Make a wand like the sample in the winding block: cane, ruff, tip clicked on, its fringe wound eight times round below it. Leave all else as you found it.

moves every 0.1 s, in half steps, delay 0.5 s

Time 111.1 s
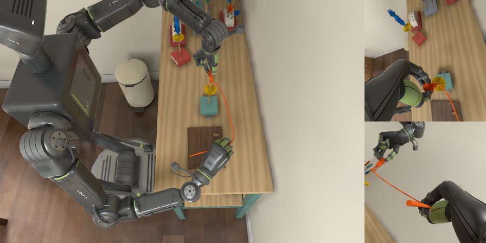C561 R523712347557544570528410534000t515543624i523549625m506548625r490543556l478542551e419719287 L513690413515594470541467415014t514466623i523438625m506436625r490457556l478458551e460631454

R499498494 L503500496t501496499i500501499m500502499
R500498498 Lt500501500i500499500m500499500
Lt500503500i500497500m500497500
Lt500505500i500495500m500495500
L498498500t501510500i500492500m500492500r500502504l500501504
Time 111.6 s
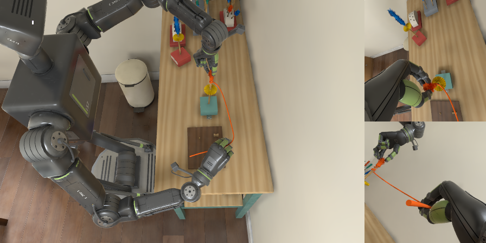C561 R523712347557544570528410534000t515543624i523549625m506548625r490543556l478542551e419719287 L513690412515594470541467415014t515466623i523438625m506436625r490457556l478458551e460631454

Lt500508501m500496501r500501503l500501503
Lr500502507l501502506
Li500499501r500501504l501501503
L498496502t500501500r500500504l500500503
L498494502500508500500r500500502l500500502
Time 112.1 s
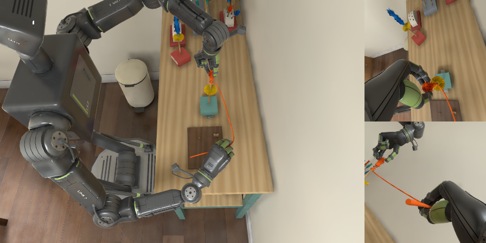C561 R524712346557544570528410534000t515543624i523549625m506548625r490543556l478542551e419719287 L514691412515594470541466415022t515470623i524434625m506432624r490457556l478458551e461632454

L500488502500546500500r500500502
R498498502 L502484500498584500500r500500502
L504488501498602500500r500500502l501500501e489492524
R498500502 L504496501498606500500r500501501e488494526
L502498498500606500500r500501501
